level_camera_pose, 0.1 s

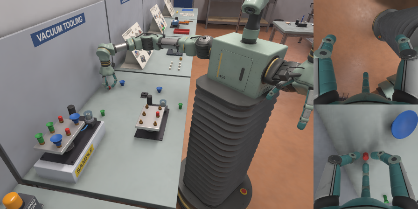R -316 674 1177, 0 100 0, 67 0 -74, 29, tips 0 -23 146, 19 11 145, -19 11 145. L 424 354 490, 0 100 0, -62 0 78, 142, tips 0 82 147, 71 -41 147, -71 -41 147. Base. Camera 700, 0 57 82, 100 -1 0
R421669544500600500567500426029t500500500i500500500m500500500 L606589372500600500438500578142t500500500i500500500m500500500 B500500500

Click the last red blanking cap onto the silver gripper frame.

R421671544500600500567500426003t500509497i490494496m510494496
